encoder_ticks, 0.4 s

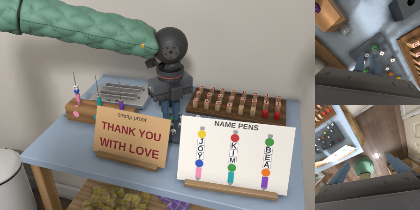R joints 121 50 -96 103 -67 102 -125, 717 -256 327, 0 0 -100, 0 -100 0, 110. L joints 113 40 -118 103 -76 74 -69, 786 183 48, 0 0 -100, 81 -58 0, 18. Torso joints 486. Camera 154 -184 553, 71 46 -54, 52 -85 -3
3421,2614,951,3221,1284,3207,622,110,3333,2503,706,3215,1187,2892,1262,18,486

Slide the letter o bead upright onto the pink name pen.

3421,2614,951,3221,1284,3207,622,110,3329,2504,705,3216,1183,2889,1263,18,486
